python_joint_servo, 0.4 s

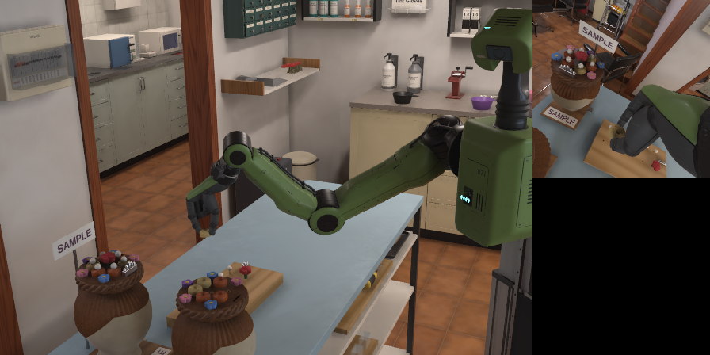R joints 50 23 86 -111 39, 622 -362 1109, 0 15 -99, 62 -77 -11, 12, tips 15 26 124, 16 62 125, 7 44 63, -10 42 56. Torso joints 762. Base. Camera 979 1012 1734, -33 -88 -33, -93 36 -3
arm.servo_j([0.872, 0.393, 1.505, -1.930, 0.681])
arm.gripper.move(0.012)
arm.move_thumb(0.015, 0.026, 0.124)
arm.move_index(0.016, 0.062, 0.125)
arm.move_middle(0.007, 0.044, 0.063)
arm.move_ring(-0.010, 0.042, 0.056)
torso.move(0.762)
base.move(0.000, 0.000, 0.000)

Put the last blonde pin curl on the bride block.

arm.servo_j([0.883, 0.172, 1.638, -1.933, 0.325])
arm.gripper.move(0.000)
arm.move_thumb(0.016, 0.037, 0.122)
arm.move_index(0.017, 0.052, 0.122)
arm.move_ring(-0.010, 0.042, 0.057)
